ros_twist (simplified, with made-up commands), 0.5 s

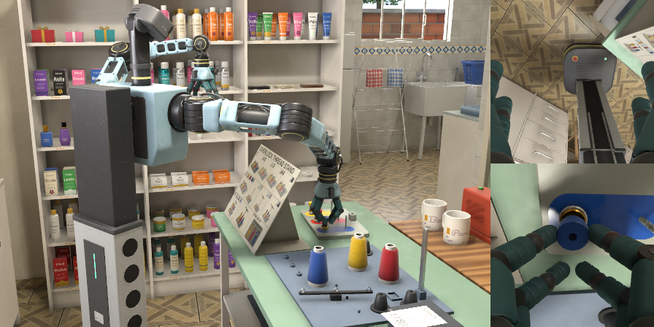R 454 -440 64, 0 0 -100, 76 -65 0, 22, tips 18 -18 131, 19 20 131, -19 10 128, -19 -10 128. L 472 146 418, 0 0 -100, 0 -100 0, 112, tips 19 66 131, 19 -66 131, -19 -66 131, -19 66 131. Base. Camera -1009 -1306 672, 75 62 -24, 64 -77 -1

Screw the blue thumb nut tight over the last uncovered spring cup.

right_twist: {linear: {x: -0.005, y: 0.039, z: -0.001}, angular: {x: 0.01, y: 0.00, z: -2.18}}
right_gripper: {position: 0.007}
right_thumb: {thumb_x: 0.000, thumb_y: 0.000, thumb_z: 0.000}
right_index: {index_x: 0.000, index_y: 0.000, index_z: 0.000}
right_middle: {middle_x: 0.000, middle_y: 0.000, middle_z: 0.000}
right_ring: {ring_x: 0.000, ring_y: 0.000, ring_z: 0.000}
left_twist: {linear: {x: 0.000, y: 0.001, z: 0.000}, angular: {x: 0.00, y: 0.00, z: 0.00}}
left_gripper: {position: 0.112}
left_thumb: {thumb_x: 0.000, thumb_y: 0.000, thumb_z: 0.000}
left_index: {index_x: 0.000, index_y: 0.000, index_z: 0.000}
left_middle: {middle_x: 0.000, middle_y: 0.000, middle_z: 0.000}
left_ring: {ring_x: 0.000, ring_y: 0.000, ring_z: 0.000}
cmd_vel: {linear: {x: 0.000, y: 0.000}, angular: {z: 0.000}}
